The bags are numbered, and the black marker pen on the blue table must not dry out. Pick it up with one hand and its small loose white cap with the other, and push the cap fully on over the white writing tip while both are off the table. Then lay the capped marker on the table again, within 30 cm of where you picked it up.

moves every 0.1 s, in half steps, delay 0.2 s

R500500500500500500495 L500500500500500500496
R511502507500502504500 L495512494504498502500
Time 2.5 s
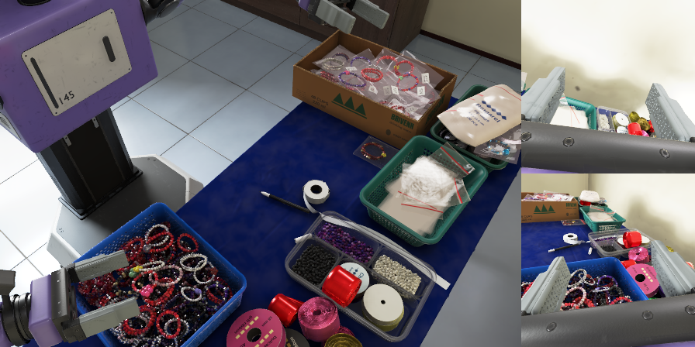C550 R453641315591507541541472413094e331601316 L551598416563507423427471438094e487618533

R530508521499504512492 L485534485511498509494
R553514539500506520500 L473562470521496516500
R574518553500508528492 L463586459526494520494
R585516562499510532500 L456600452532492523500
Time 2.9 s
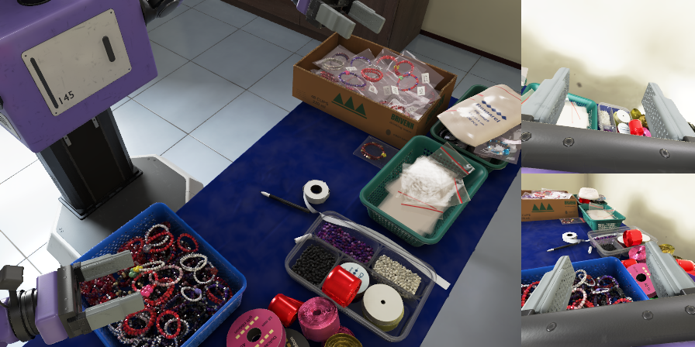C550 R457642317591512539541474412082e335598315 L549603413563514424429471436085e488616532

R591516566499512536493 L454606450534490525494
R591520568499512536500 L452606452536490525500
R591526568499512536492 L452606452536490527494
R589534566499512536500 L450606452534492527500
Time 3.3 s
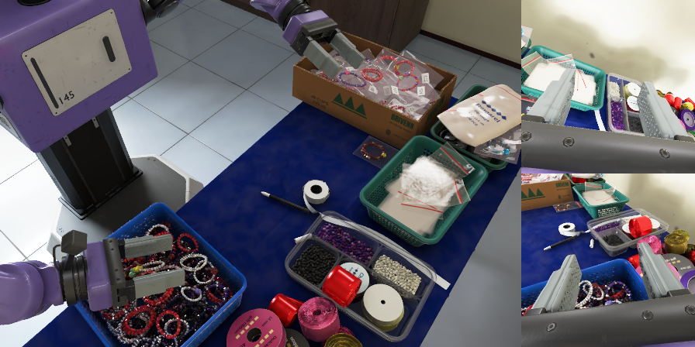C550 R473645328589530534540482410067e350589313 L541620405564537432437475427073e495606525

R587540564497512534494 L452606452534492527494
R583546561497512534500 L450604454534492525500
R581552559499510532493 L450604454536492525494
R579558559499510532500 L448602453536492525500
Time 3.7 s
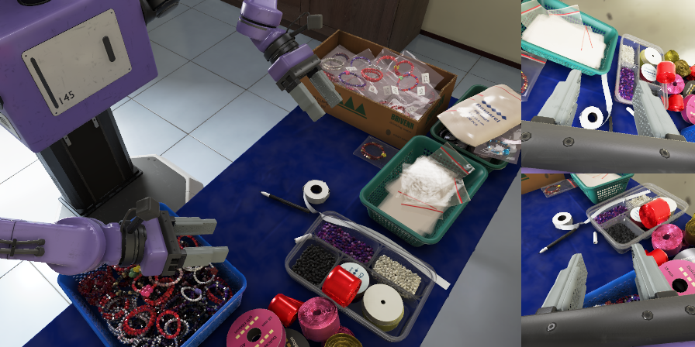C550 R489653340582550527536490407046e370583314 L532641396559561447445483418055e504592510

R577564559499510532493 L448602453534492527494
R577566557497512532500 L448602453534492527500
R575564557499512530497 L448602455534492527497
R568554550498510526500 L453590460530492523500
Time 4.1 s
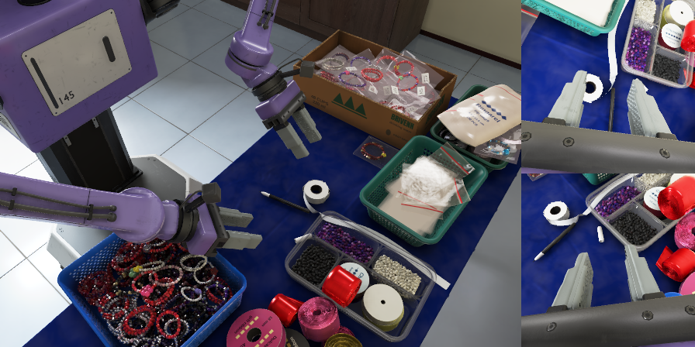C550 R501663349574564523533496406039e395577325 L524656389552577463450491414049e509585487

R557542541498508522500 L461572469525494518500
R540524526499506516500 L474546478515496513500
R521510514 L485522489
hold
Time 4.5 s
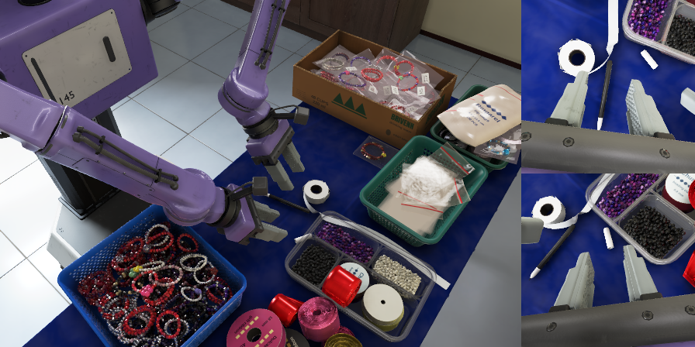C550 R511671357565574519529500404036e416572348 L517670383543588478455500411046e510586469

hold
hold
R500502502500500498492 L502502500500500500491
R503520506 L504520500
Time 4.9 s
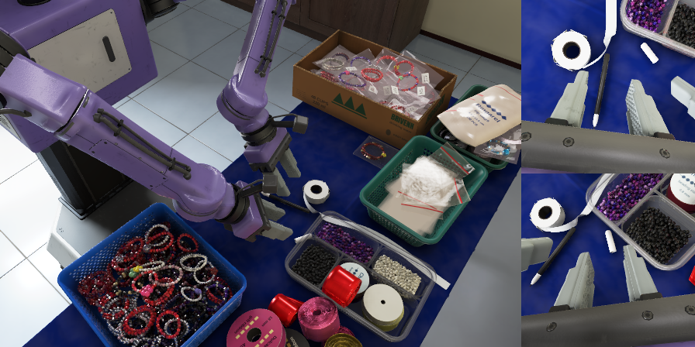C550 R512672357564574519528500404036e418571352 L516671382542588479455500411046e510587468

R507542513501502494489 L508540501502502500485
R515566515501502492500 L510562501502502502500
R521574514503504492500 L512570499502502502500
R530562503 L508562499
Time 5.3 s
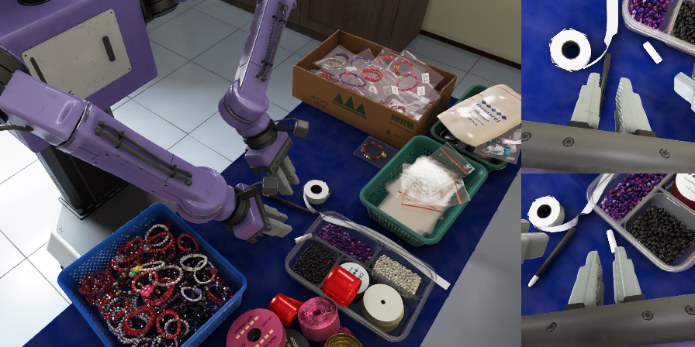C550 R514679360567572519527500404017e417579343 L518678382541589479454500411022e511590467

R538542497 L506544499
R540524497 L502530502
R536514499 L502524502500500500497
R526508500500500498500 L500522500
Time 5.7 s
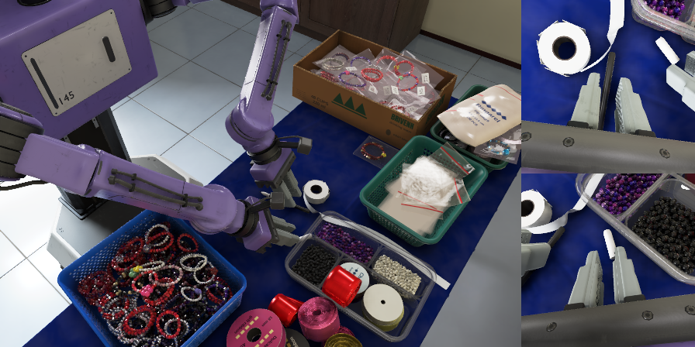C550 R520687360568571519526500403017e421590341 L519686382541589479454500411022e512594464

R516504499 L500516498
R510504501
L500504500
hold
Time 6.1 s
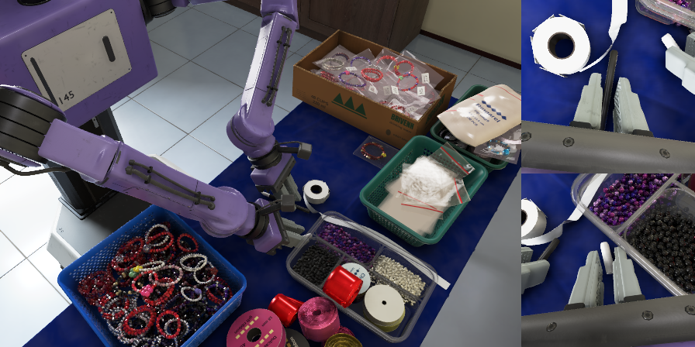C550 R522687360568571519526500403017e424591345 L519688382541589479454500411019e512596463

hold
R502502500500500500483 L500502500500500500482
hold
hold
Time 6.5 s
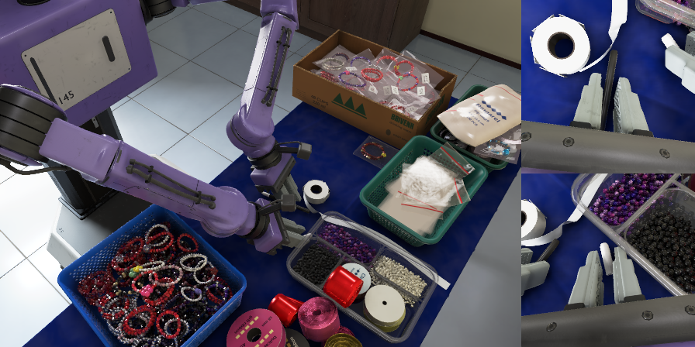C550 R523687360568571518526500403010e424591345 L519688382541589479454500411008e512596463

hold
hold
hold
R482492496
R466476493
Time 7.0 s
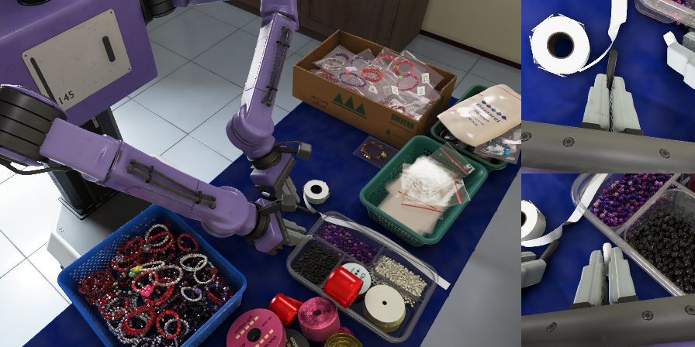C550 R523687360568571518526500403010e424591345 L519688382541589479454500411007e512596463

R456450494498498498500
R460434503498494496500
R471442508493486489500
R479462506488476481500
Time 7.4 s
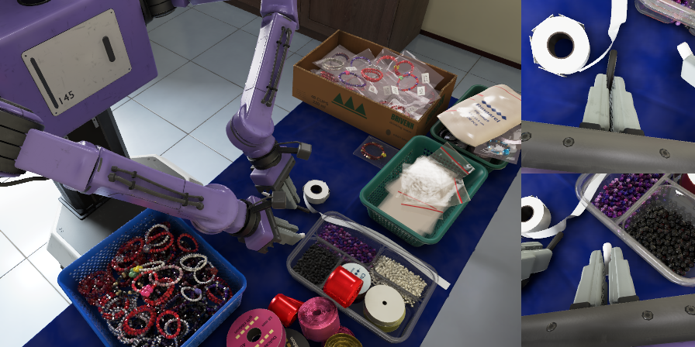C550 R517681359569570518527499404010e416588337 L519688382541589479454500411007e512596464

R486478503482470474500
R488482499482468472500
R486482499482470472500
R484482499482470472500
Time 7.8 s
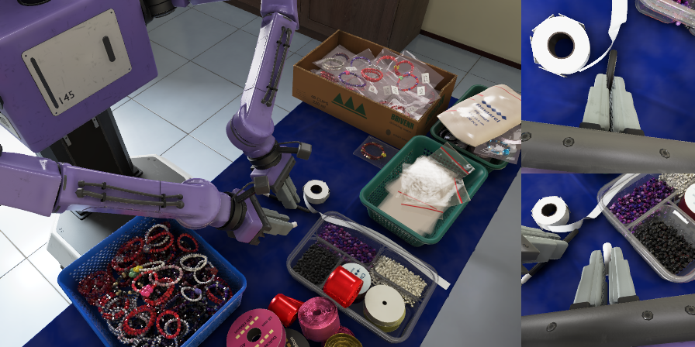C550 R514675360574563523540486409010e407593325 L519688382541589479454500411007e512596464

R484482501480470470500
R484482503480470470500 L500500500
R485484509482468472500 L500480500
R485484509482468472500 L502460496500502502500
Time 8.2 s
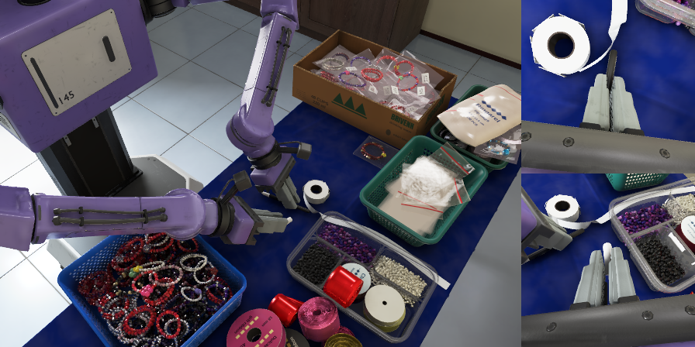C550 R511672360579553530552468420010e398602318 L519688382541589479454500411007e512596464

R487484513482468472500 L512442483495510508500
R488482517482470472500 L522440472493518513500
R492484521482470472500 L539446461488526521500
R496484524482470472500 L552450456486530525500
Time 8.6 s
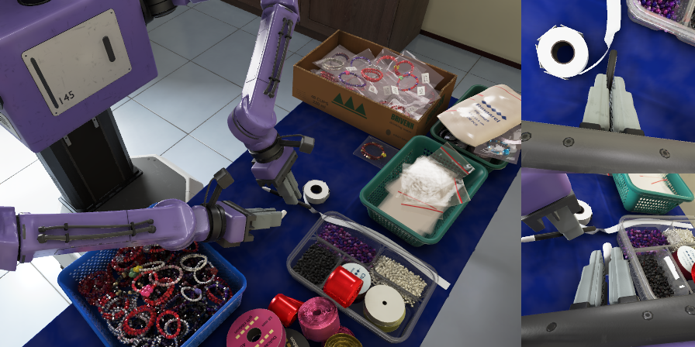C550 R508669362581544540559451435010e393608315 L520681380537590476450497413007e512593467

R498484526480468472500 L560452451484532527500
R500484528480468472500 L559452449484534527500
R501484532480468472500 L546456450484534527500
R505484537482470472500 L532460451484534527500
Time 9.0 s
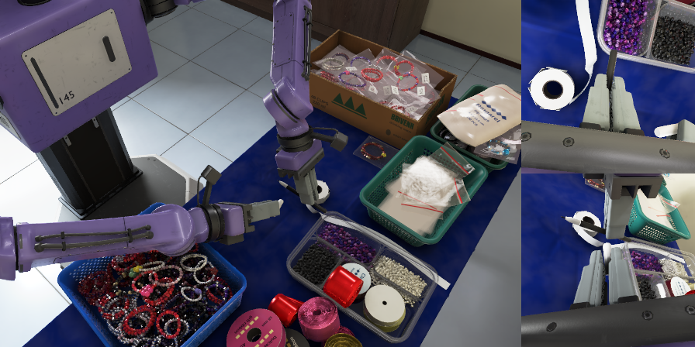C550 R508666366579536550560435453010e392612314 L529672372517592464437482425007e513596471

R505484539482470472500 L508466451484534527500
R507484539482470472500 L490472451484534527500
R505486537482468472500 L466478451484534527500
R507486535482468472500 L450484452482534527500
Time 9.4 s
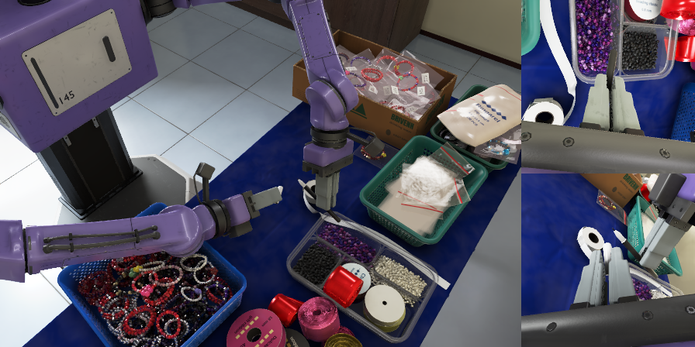C550 R509663373573529562554420474010e394615316 L532666362491588454427463443007e514601468

R503488532482468474500 L436488454484534527500
R502488528480470474500 L431492458484534527500
R500488524480470472500 L439490465486534527500
R498488518482472474500 L450490472486532525500
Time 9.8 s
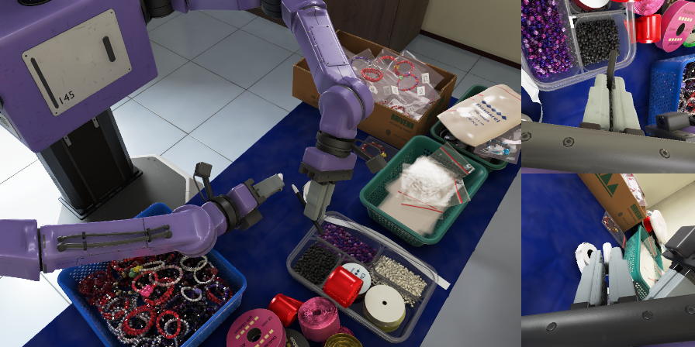C550 R510661378566526571545411490010e398617318 L523664355471581450425448460007e513607462

R497490510489480483500 L471488485488522519500
R498490498495490492500 L486490499493512509500
R499492494
hold
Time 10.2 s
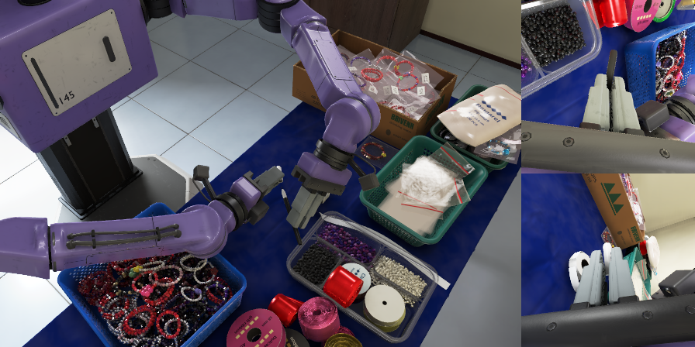C550 R509660380559524577535406503010e400618319 L517662352454573450427437475007e512611457

hold
hold
L497498508
L497498516
L496498520
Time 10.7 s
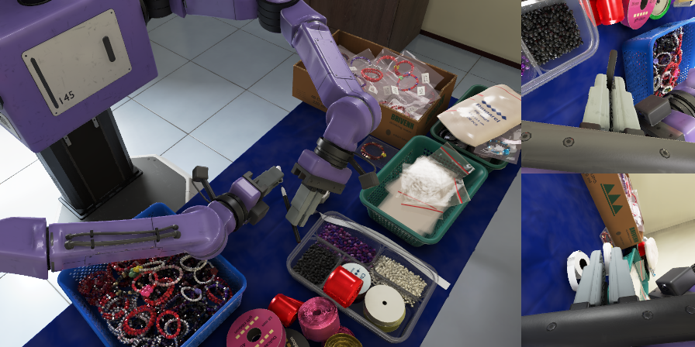C550 R509659380559524577534406503010e400617319 L517662353454573450427437475007e512611458

L496500520
L497498516
L497498514
L497496514
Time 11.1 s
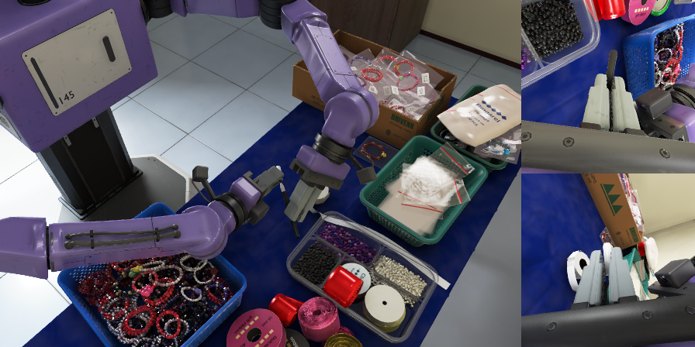C550 R509659380559524577534406503010e400618319 L516661356454573450427437475007e513610462

L495496514
L493496511
L495498510
L497500508
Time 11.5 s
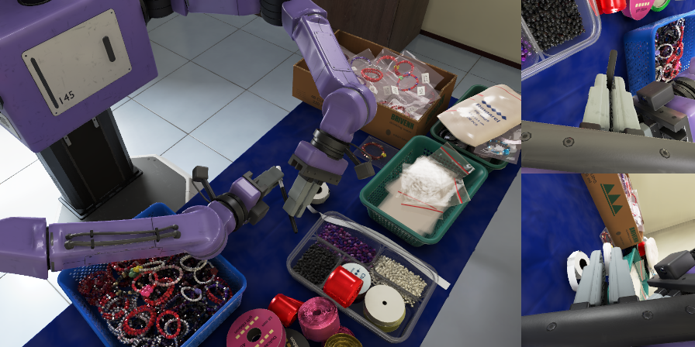C550 R509659380559524577534406503010e400617319 L515661358454573450426437476007e514610464

L502500504
L504502502
L504502502
L504504502500502500500
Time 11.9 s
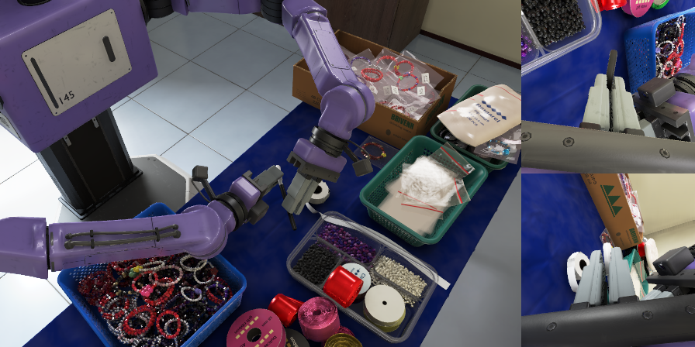C550 R509659380559524577534406503010e400617319 L515661359454573450426437476007e514610465

L504502502498504500500
L500500502492508499500
L494496501488514499500
L490492501486516499500
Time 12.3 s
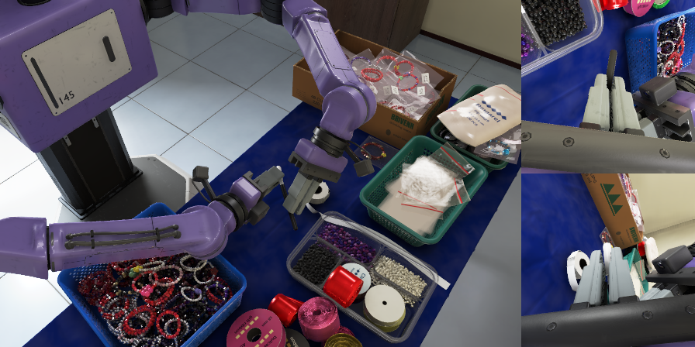C550 R510659380559524577534406503010e400618319 L516661359453572450426436477007e514610465

L490490503488516497500
L490490503490514497500
L490490505492512499500
L492492503494508499500
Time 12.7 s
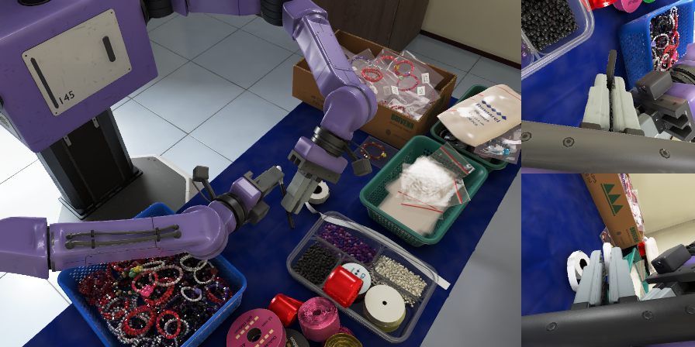C550 R509659380559524577534406503010e400618319 L514660359449570449424436487007e514612466

hold
hold
hold
L497500508
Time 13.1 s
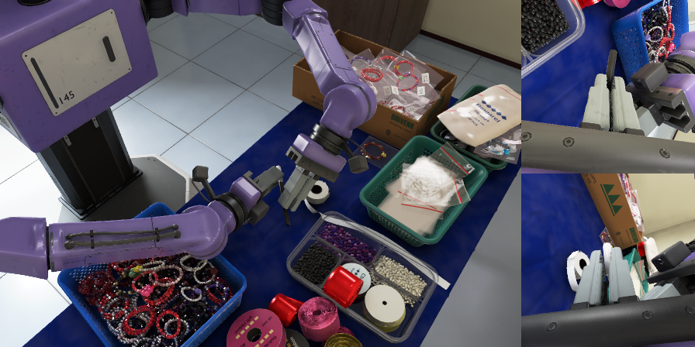C550 R509659380559524577534406503010e400617319 L513659360448568449424436493007e514612466

L497500516
L498500520
L498498520
L498500520
L498500520
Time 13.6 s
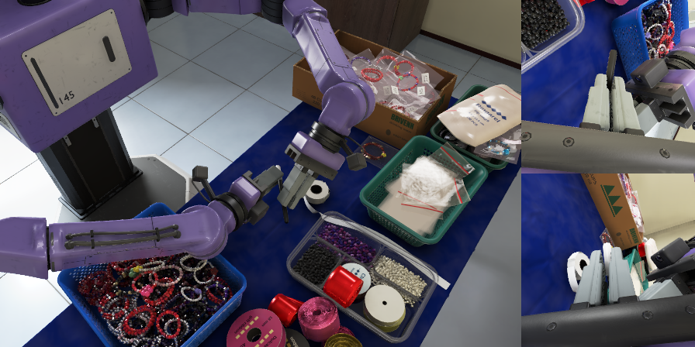C550 R509659380559524577534406503010e400618319 L513659362448568448423436493007e514612469

L496500518
L497500516
hold
hold
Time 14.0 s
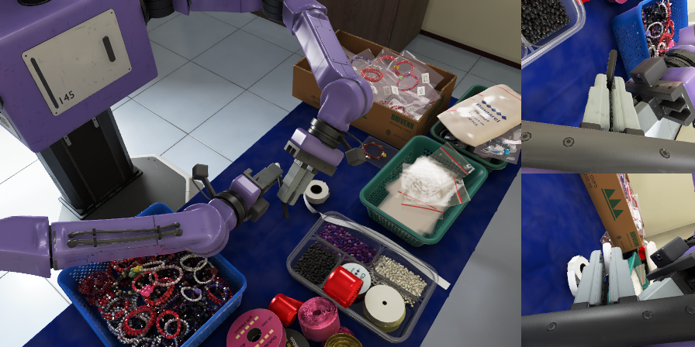C550 R509659382557524578534406504010e401618319 L512659363449568447423436493007e514612472

hold
L500502498
L501502488
L502502482
L501500484
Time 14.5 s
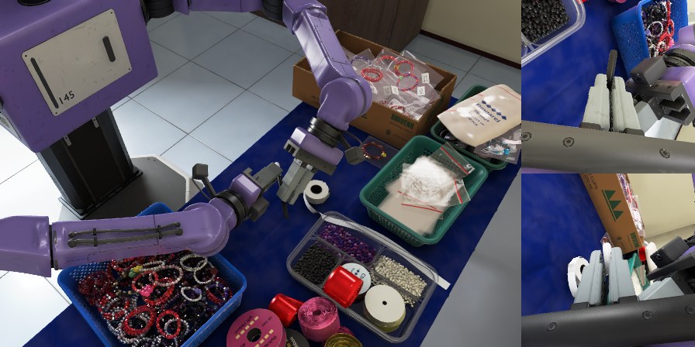C550 R509659382558524578534406503010e400618319 L513659363448568448423436493007e514612470

hold
L501498494
hold
hold
